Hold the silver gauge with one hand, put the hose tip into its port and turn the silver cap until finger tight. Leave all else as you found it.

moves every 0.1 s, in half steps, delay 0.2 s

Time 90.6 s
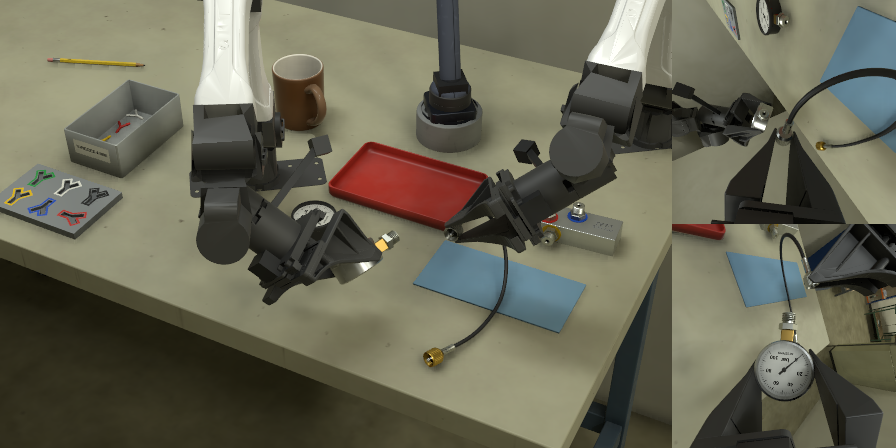C538 R505716500581557488550422464062 L530711513409540490541585468020

R590446466439466448500 L525482510508502516500
R582450473443468453500 L509490507
R560460485456472465500
R541468496470478475500
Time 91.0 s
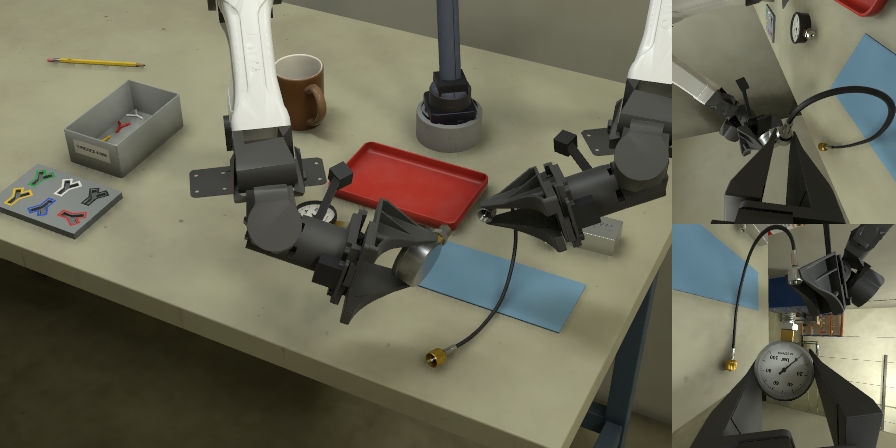C538 R523708491597521490522403513062 L537708515404528492529592474020

R522476503484486485500
L501492504
hold
R501486504
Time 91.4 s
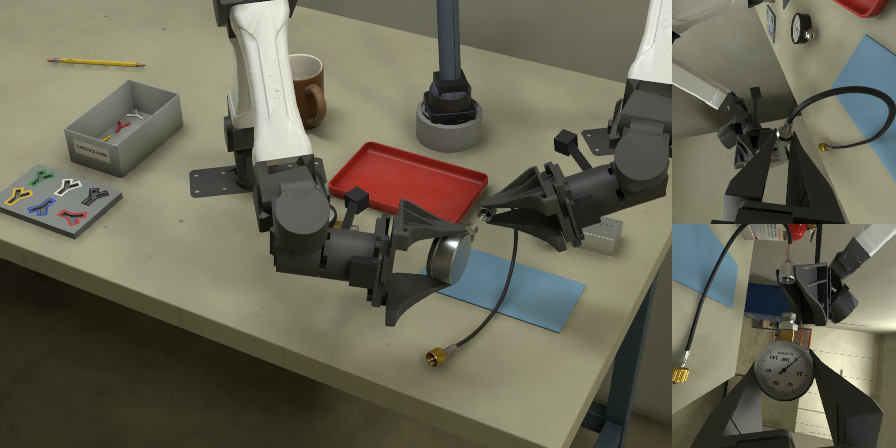C538 R527706491599513495514404522062 L537708514404528492529592474020

R501486504497496497500 L499492504499502503490
L501490496502502506490
L497486486503502508490
L496486476503502509500
L495488474506504511500
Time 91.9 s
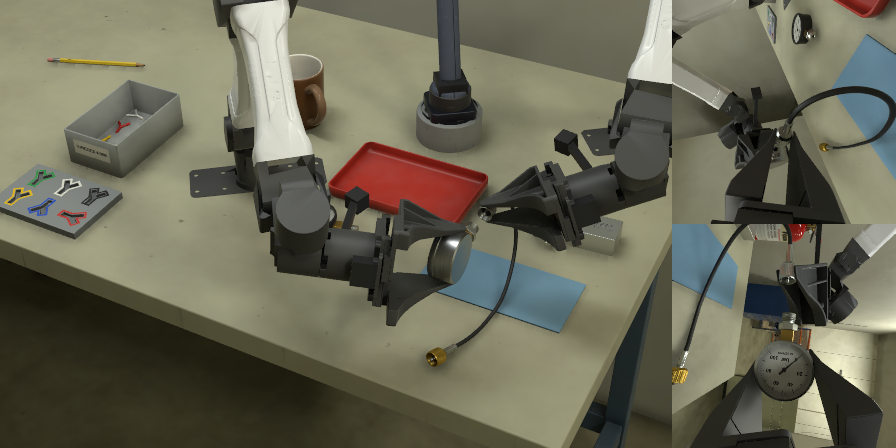C538 R527706491599513495514404522062 L537707514404527493528593475019

L491492480505504509500
L486496486504504505500
L489498487
L490500489
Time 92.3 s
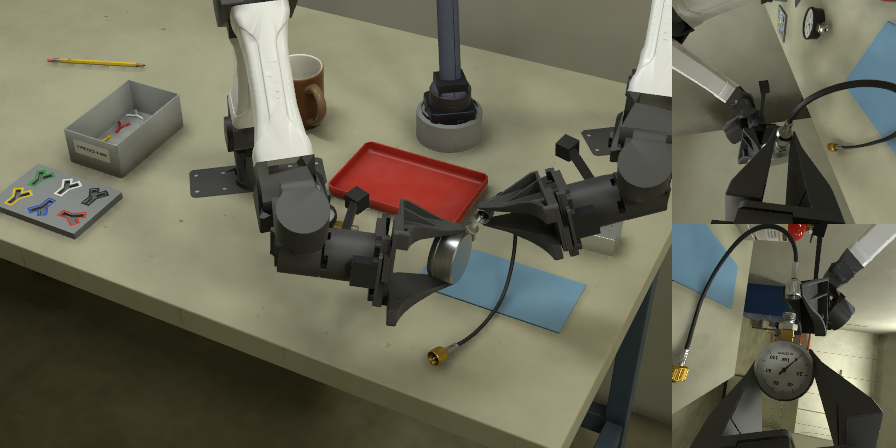C538 R527706491599513495514404522062 L534706509402521496522595477019

hold
hold
hold
L494498496501500502500
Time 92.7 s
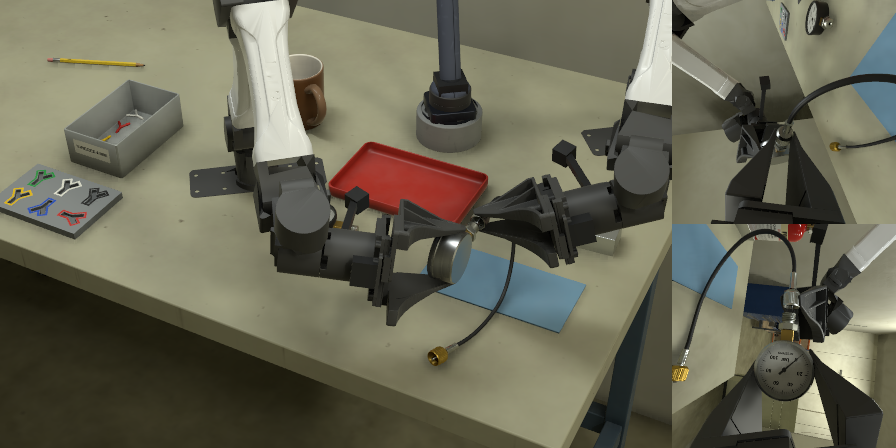C538 R527706491599513495514404522062 L533706508402521496522595477019

L491498493
L491498493
L494500494
L495500493502500499500
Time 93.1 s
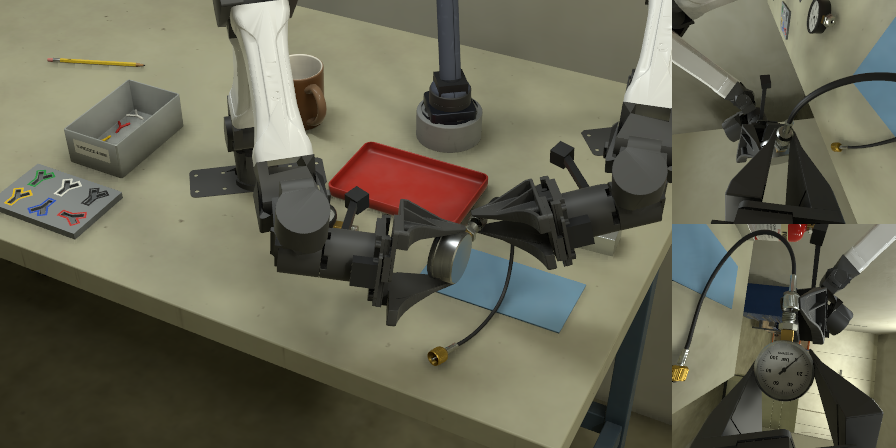C538 R527706491599513495514404522062 L532706507402521496521595477019

L495498491
L492496488
L491496486
hold
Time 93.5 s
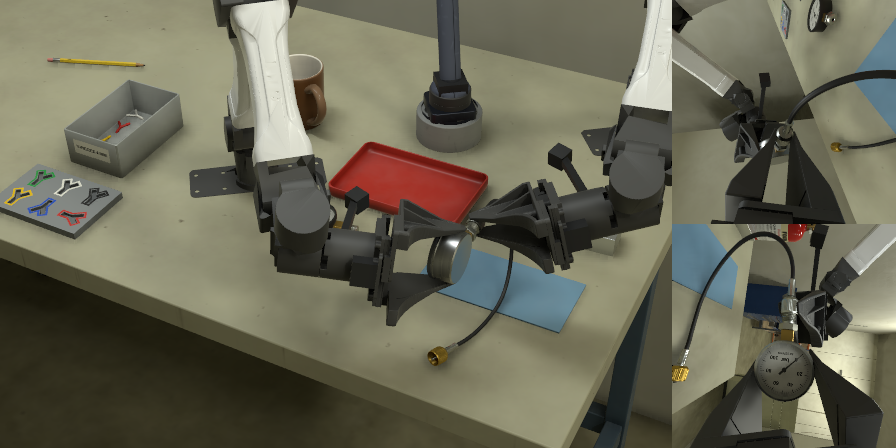C538 R527706491599513494514403522062 L531706506402521496521595479019

L497496491
hold
hold
R505486509495494498490 L494492489489498487500
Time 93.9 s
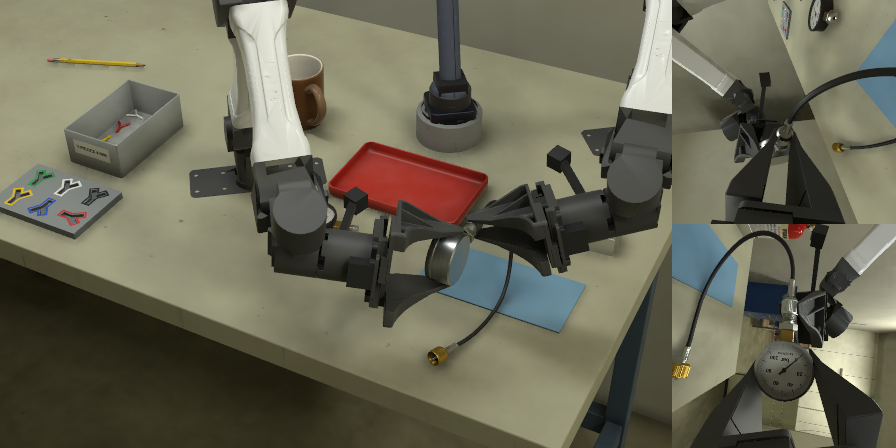C538 R526706490599513494515403522062 L531706505402521497521595479019

R505486509495494498490 L495490487479498471500
R506484511496492495490 L497490486467494450500
L499490490459492434500
L499492492453492423500
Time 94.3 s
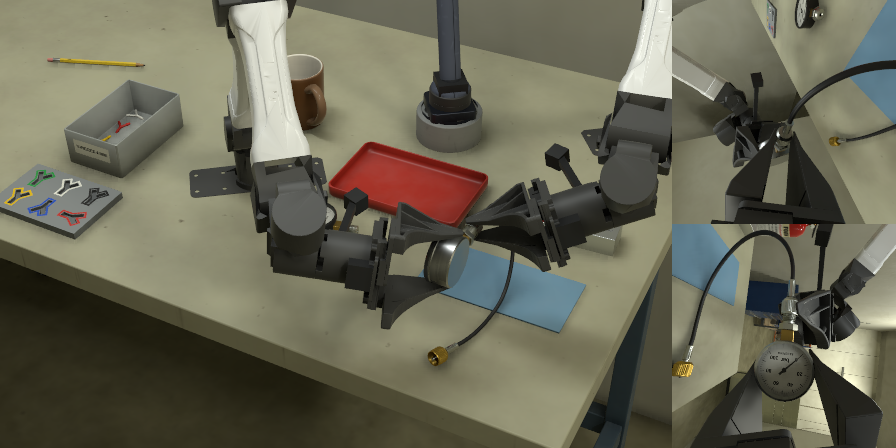C538 R526707490599514493515403521061 L531706505407537494537588469019

R507482512494492496500 L501496491451494422500
L504500492453496421500
L506502492455496421500
L505500490455496421500
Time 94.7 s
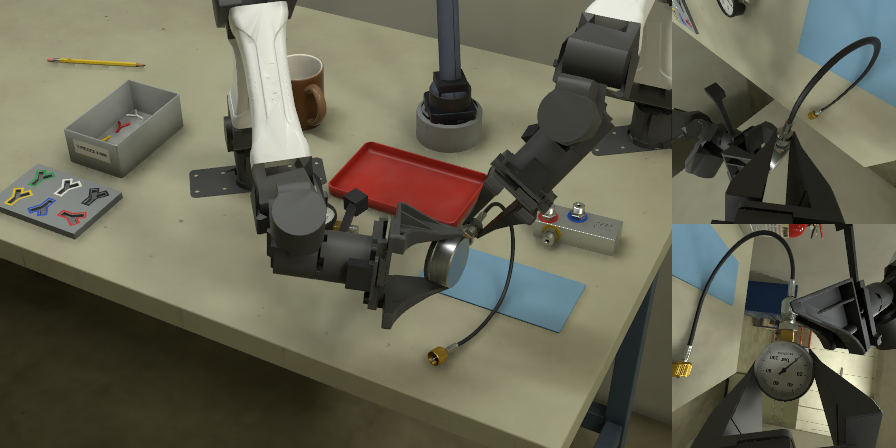C538 R526707490599514493515404522061 L531707504439575474575543450019

R507482512 L505498490453496421500
L506498492452496420500
L504496492455498421500
L501496491455498423500
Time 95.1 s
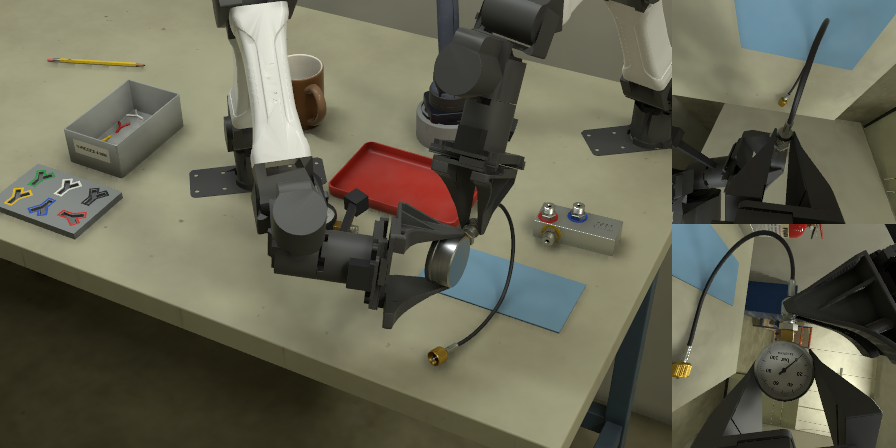C538 R527707490599514494515404522061 L533708504487585448584481449019

L500494494456498424500
L498494494466500440500
L497494497477500459500
L498494505486502479500
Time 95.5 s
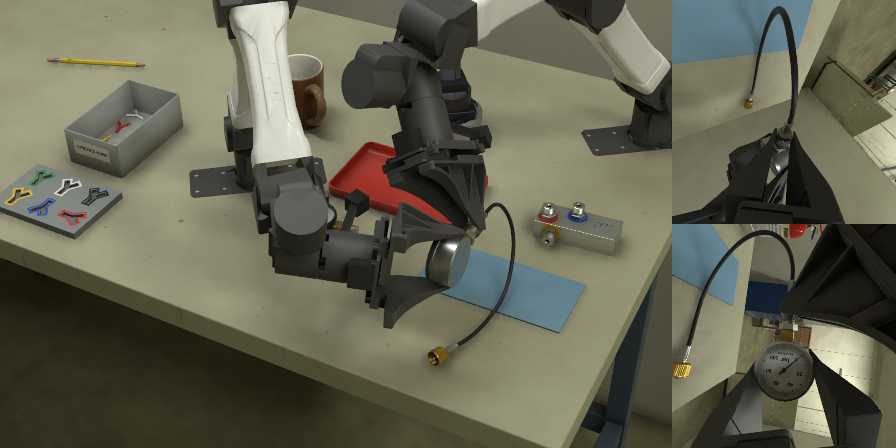C538 R527707490599514493515404523061 L534708503527564428562431462019

L503494508
L505496507497500499500
hold
hold
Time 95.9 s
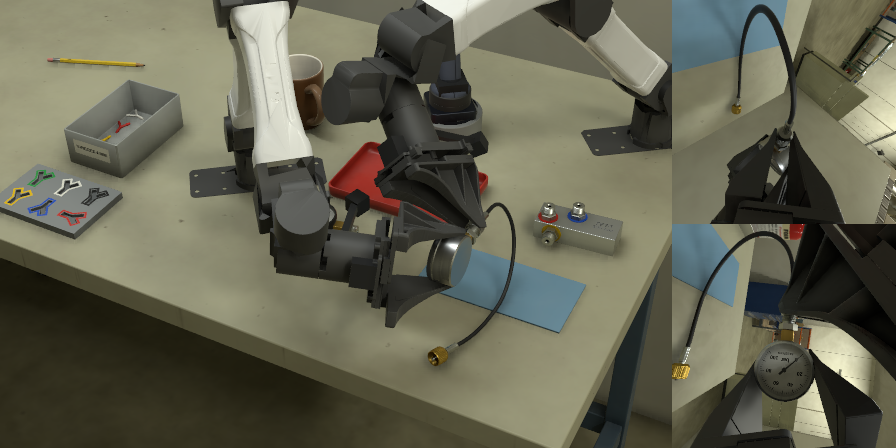C538 R527707490599514494515404523061 L534707503532557424556424466019

L500494506497500499521
hold
hold
hold
L501494502501500504500
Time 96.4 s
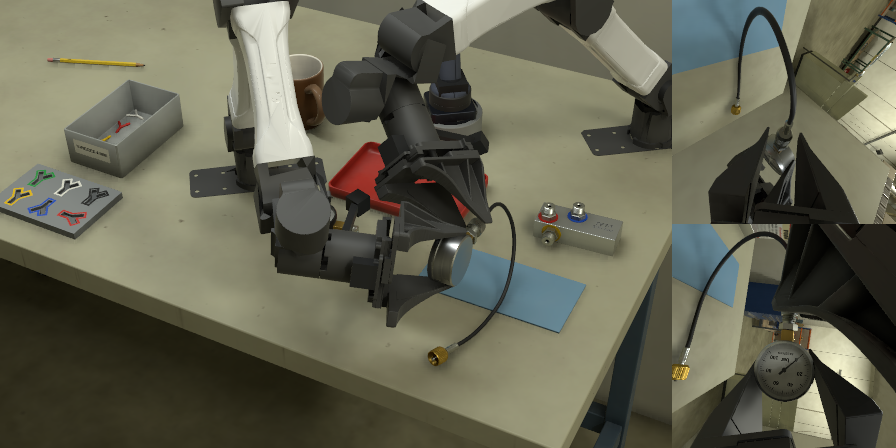C538 R527707490599514494515404523061 L534707504532556424555424467040

L505498496507504519500
L504502494512506538500
L506500494519510563500
L499498496524512585500
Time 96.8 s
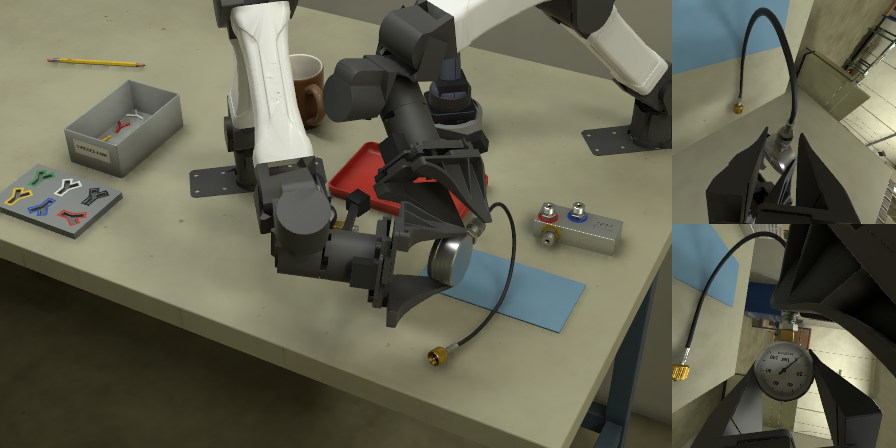C538 R527707490599514494515404523061 L535708503526561426560429463040

L496496501526512597500
L491496505528510601500
L491498510528508601500
L491496510528504601500
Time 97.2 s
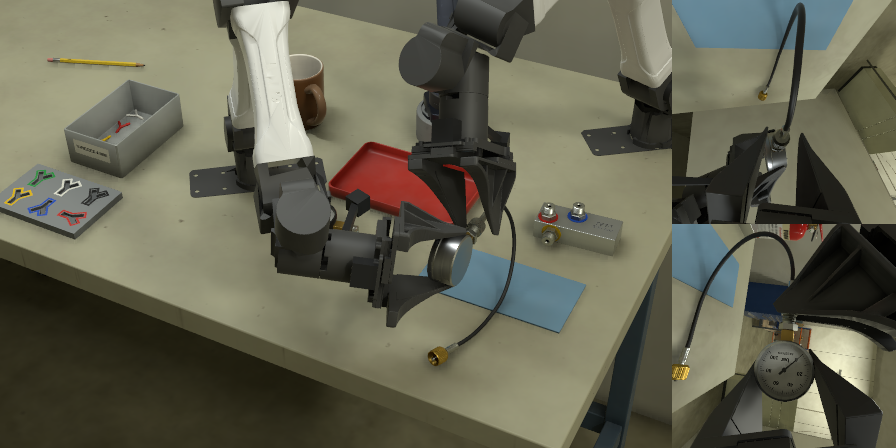C538 R527707490599514494515404523061 L535709503473575439586490450040

L494494508529498598500
L498492505531494597500
L499496503532490595500
L499500503534490590500
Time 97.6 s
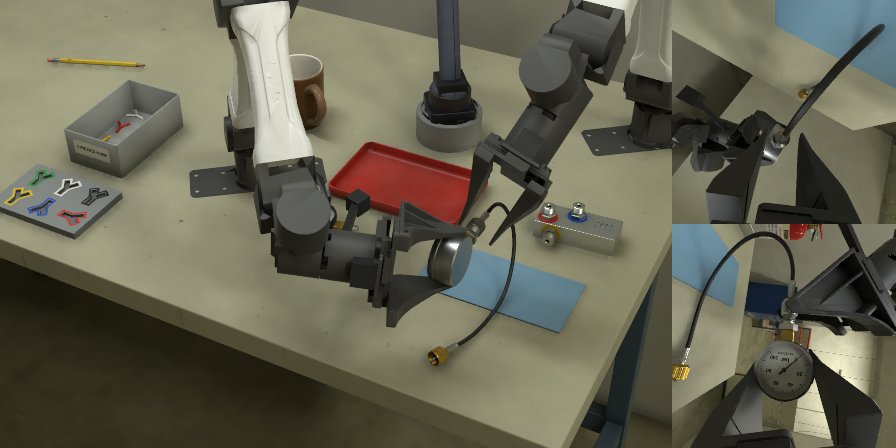C538 R527707490599514494515404523061 L533709504433555451574549454040

L500500506529492570500
L500500506521494548460
L501502504511498524500
L501504502505500509500
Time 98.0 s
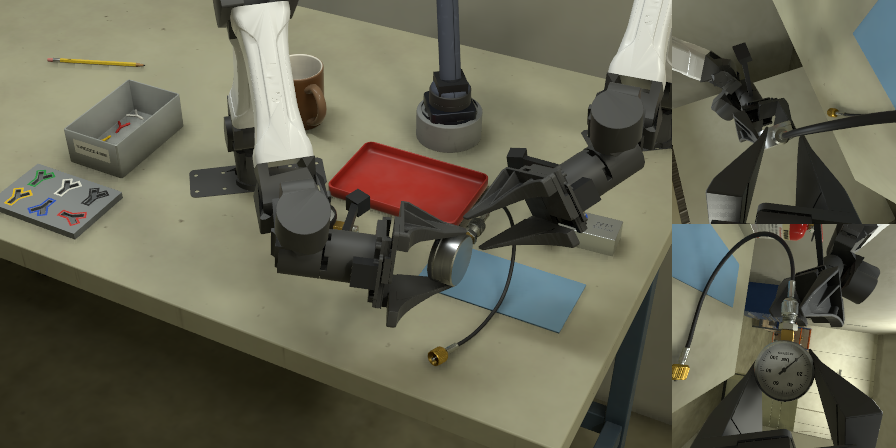C538 R527707490599514494515404523061 L532709504414521453537589472040

hold
L501506502499500498500
L499502503489500483500
L498500501476498462500
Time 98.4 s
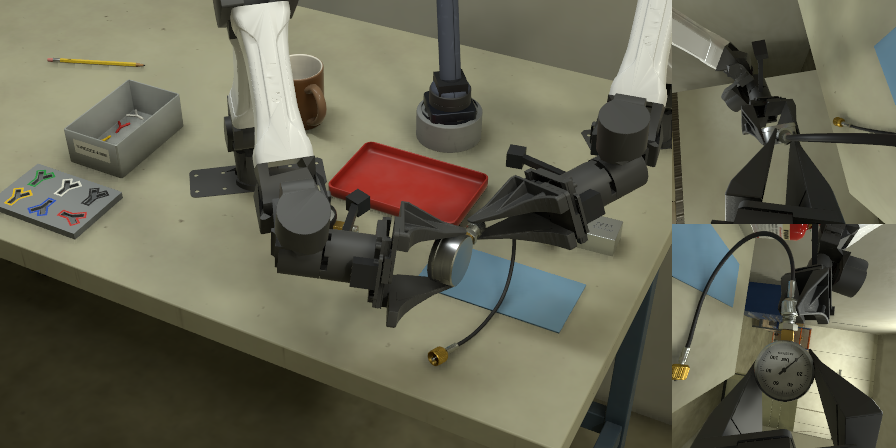C538 R527707490599514494515404523061 L532708505413516453531592475019

L500500500461496433500
L501502497449494410500
L505504496439494396500
L506504494438494393500
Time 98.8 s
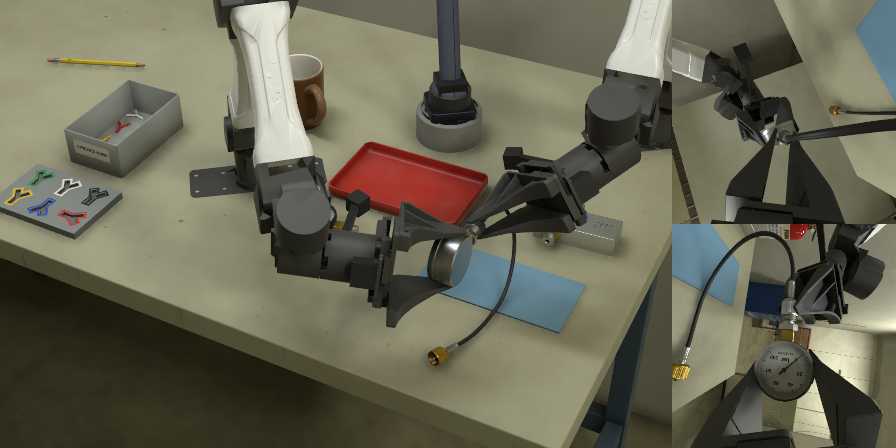C538 R527707490599514494515404524061 L532708504425538445564564457019

L508506493439494390500
L510506492441494389500
L509504490441496389500
L509500490439496390500
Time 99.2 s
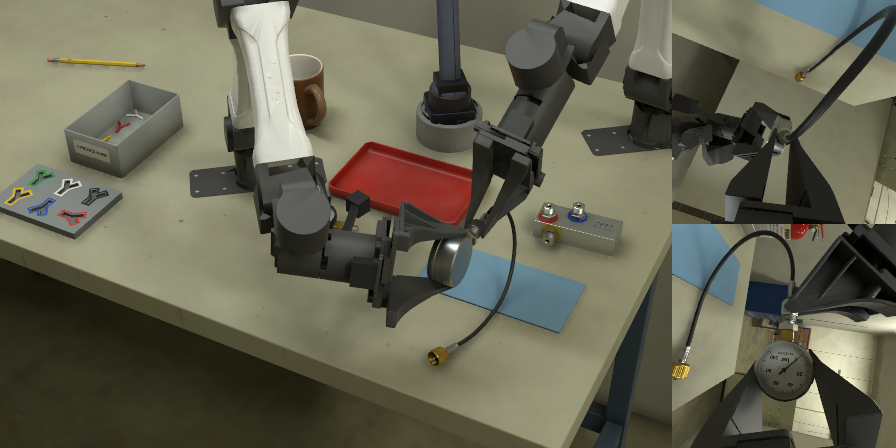C538 R527707490599514494515404524061 L533709503464552423585484450019

L507500491439496388500
L504498494439496388500
L502494493437496389500
L500490494441496394500
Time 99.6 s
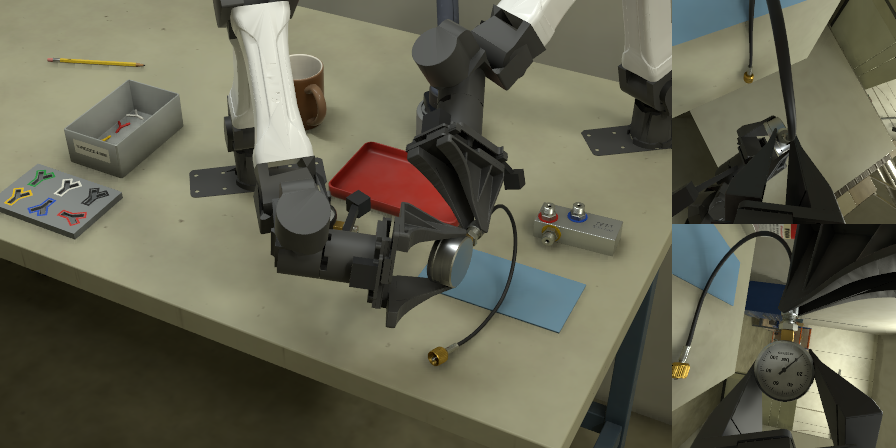C538 R527707490599514493515404524061 L533708501498527404545414475019

L502488495453494417500
L507488495466494442500
L507492495482496468500
hold
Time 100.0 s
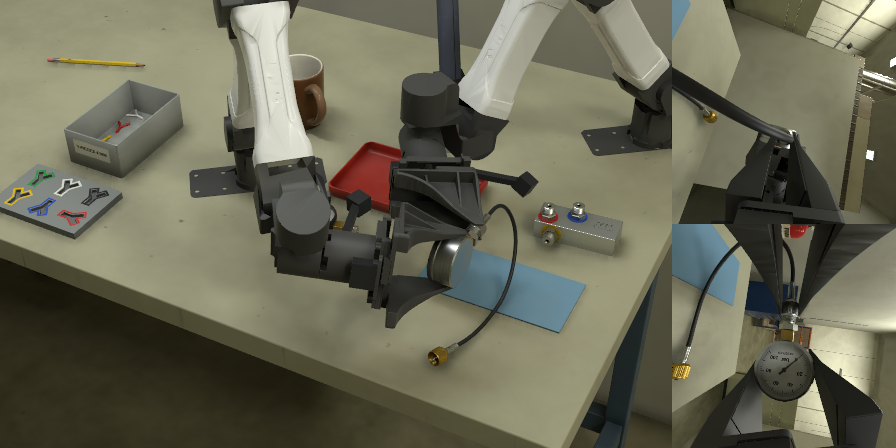C538 R527707490599514493515404523061 L533706500506492401490401508019

L509496497497496497500
hold
hold
L511498494499496503521
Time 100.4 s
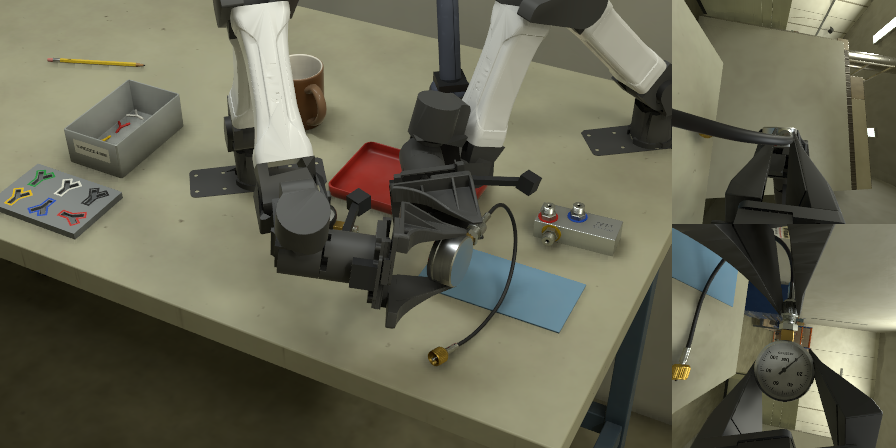C538 R527707490599514493515404522061 L532706501505488401484402511019

hold
hold
hold
L506498498501498504500
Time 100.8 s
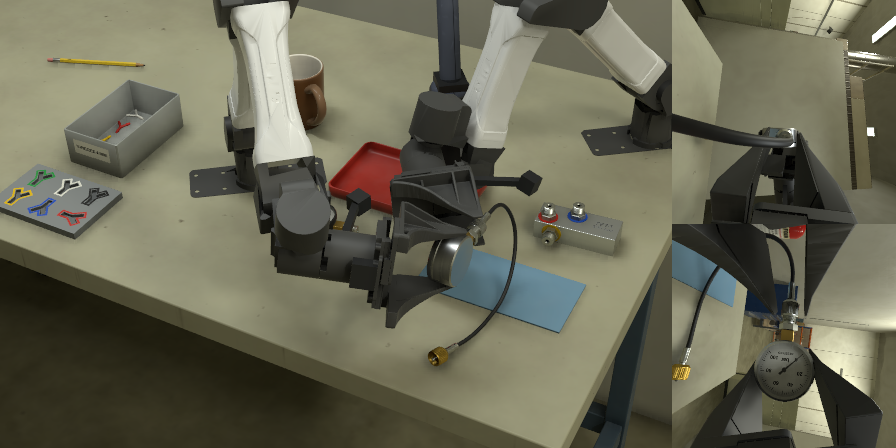C538 R527707490599514494515404522061 L533706500506488401484402511040

L504500501511498519500
L505504502523500541500
L509502501540502571500
L509502501553502596500
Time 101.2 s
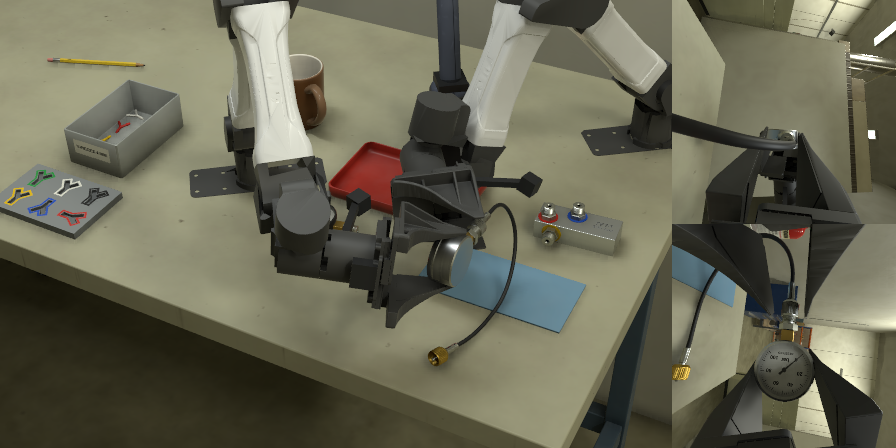C538 R527707490599514494515404522061 L533707500507497400496400503040

L507502508561502605500
L508506512564500607500
L507514514566500606500
L502514518566502606500
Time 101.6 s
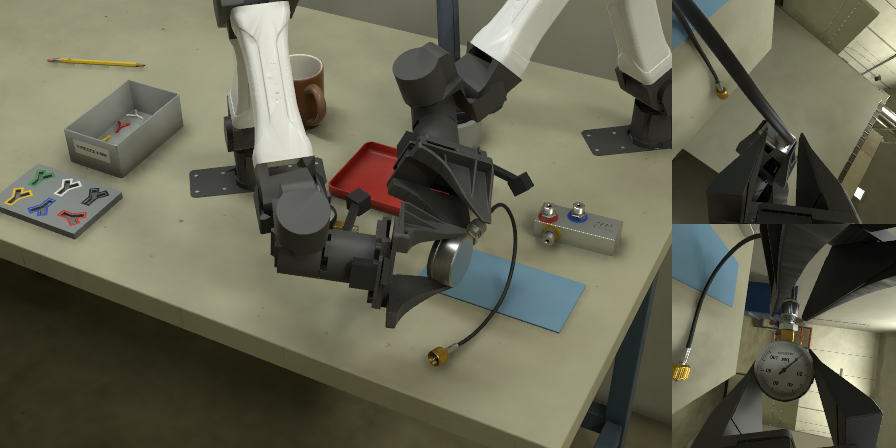C538 R527707490599514494515404522061 L533707500494531405552420471040

L497506516562504607500
L494496513560504608500
L493496511559504606500
L493498511561506604500
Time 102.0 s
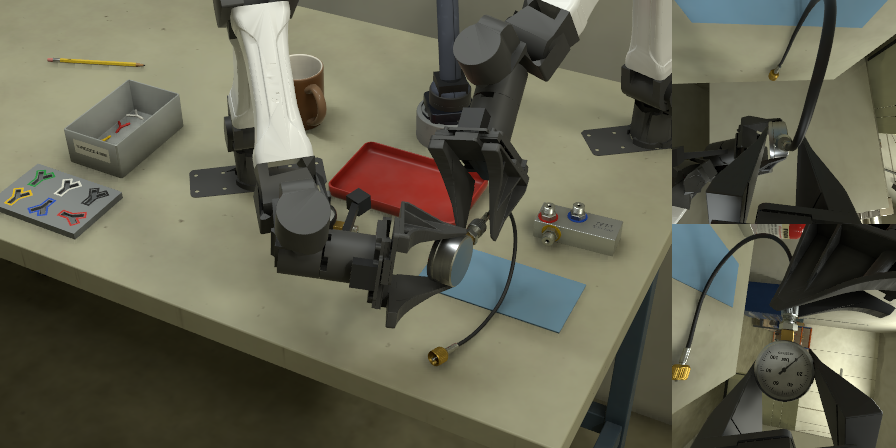C538 R527707490599514494515404522061 L533710503459553425586494449040

L497498510559506604500
L498492505555504599500
L502496506545504577500
L504500505532504554460
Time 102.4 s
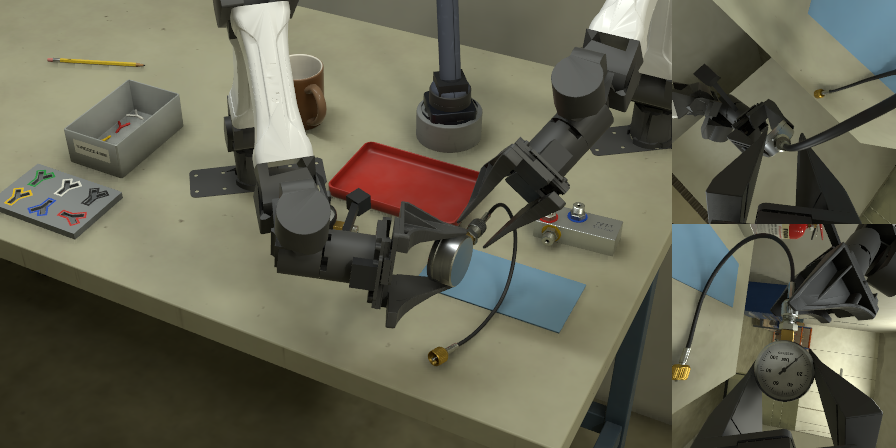C538 R527707490599514494515404522061 L532709504420530448552577464040

L503502503516502528500
hold
hold
L501504502499500496500
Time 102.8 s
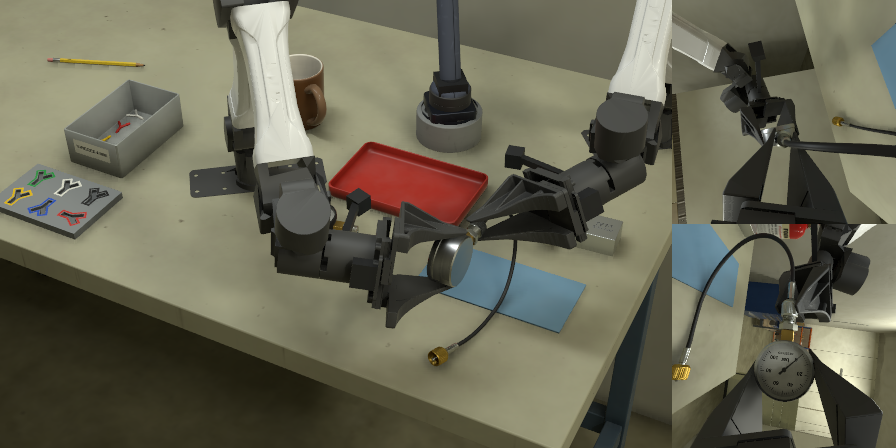C538 R527707490599514494515404522061 L532708505413516453531592475019

L496500501489500483500
L496496499478498461500
L497498497461496433500
L501498496449494410500
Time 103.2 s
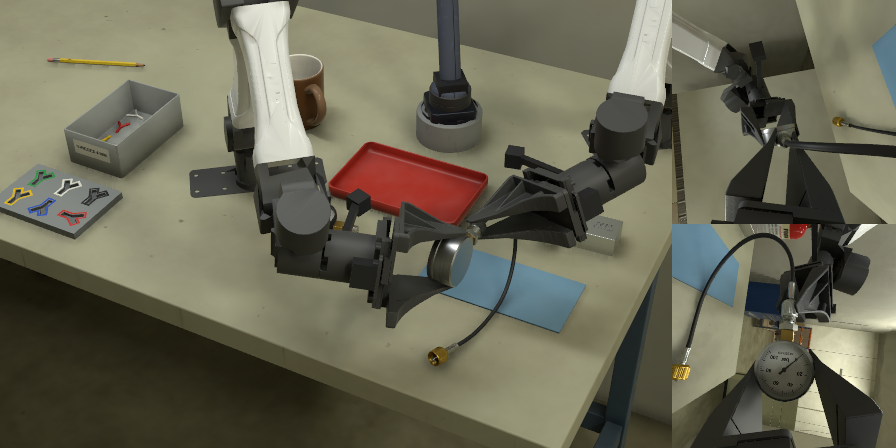C538 R527707490599514494515404523061 L531708505415520452537588471019

L502498495443494399500
L506498494441494396500
L506502492441494394500
L507502491440494392500
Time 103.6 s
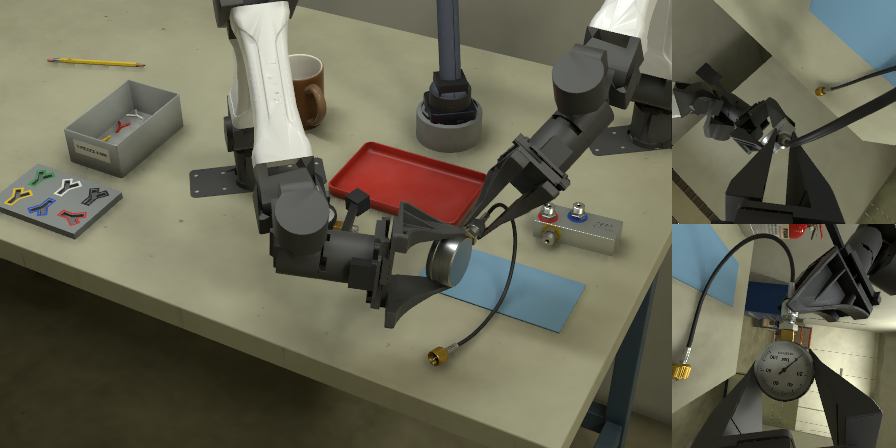C538 R527707490599514494515404522061 L532709504438548437579535449019

L507500489441494394500
L504496488439494395500
L502496489438494393500
L501496491436496393500
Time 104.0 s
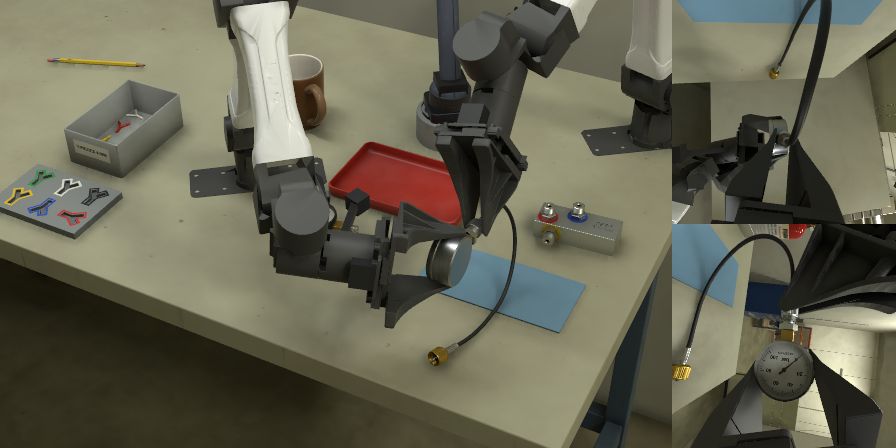C538 R527707490599514494515404522061 L533709502479548415575452455019

L495494491437498395500
L494492494441498400500
L497490497453496421500
L501490497465498445500
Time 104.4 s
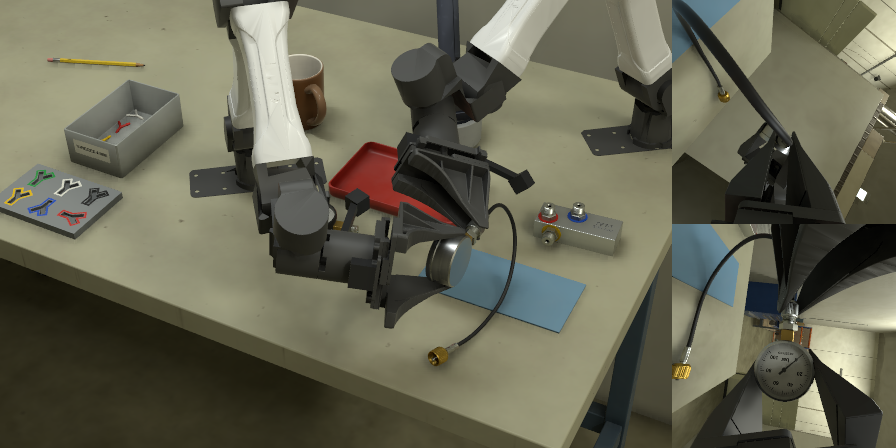C538 R527707490599514494515404522061 L534707501506511401518402490019

L503494497480498469500
hold
hold
hold
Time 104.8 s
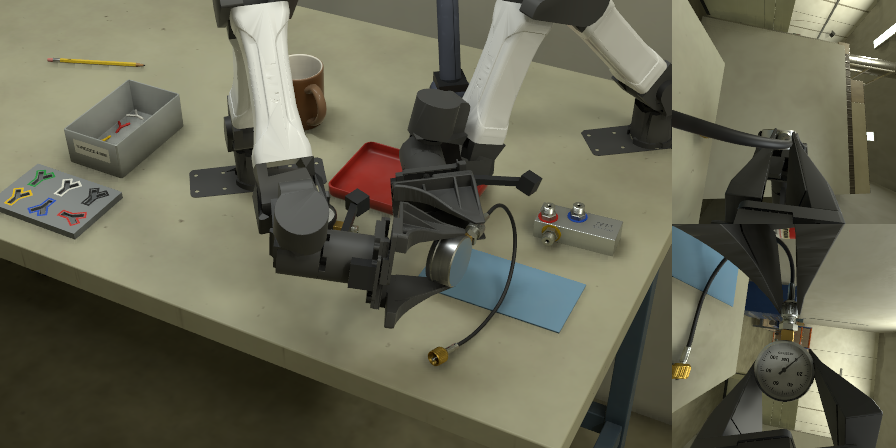C538 R527707490599514494515404522061 L533705500507488401484402511019

L505500496500498500521
hold
hold
hold
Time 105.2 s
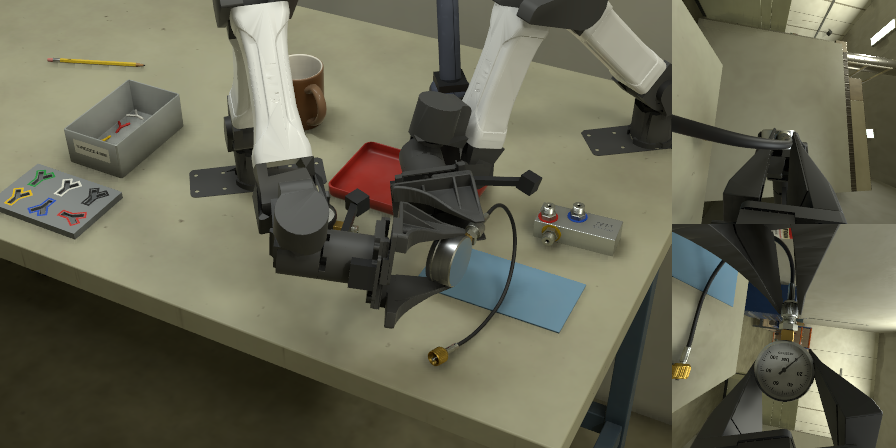C538 R527707490599514494515404522061 L533705500507488401484402511040

L504502499506500511500
L503504501516502528500
L504502501532502554500
L508502497549502582500
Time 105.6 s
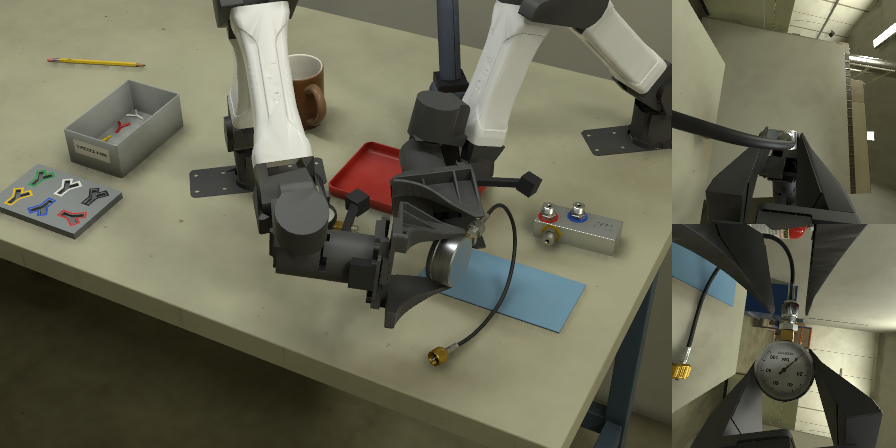C538 R527707490599514494515404522061 L533706501506494400492400506040

L510504503560500602500
L508506510563500609500
L509510514565500609500
L508516516565502604500
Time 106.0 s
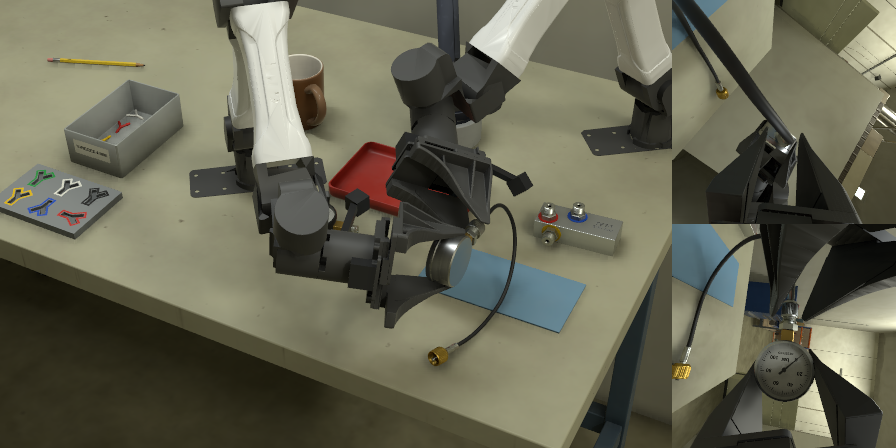C538 R527707490599514494515404522061 L533707500495531405553420471040

L502510516563504605500
L494500513559504606500
L493496511559504606500
L493498511562506607500
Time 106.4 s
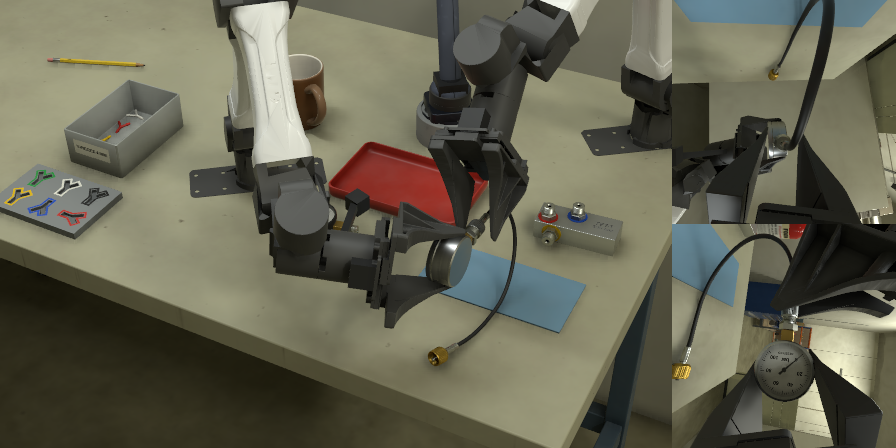C538 R527707490599514494515404522061 L533710502460553425586493449040

L495498510561506605500
L496494508559504604500
L499494504551504588500
L502498506539504567500
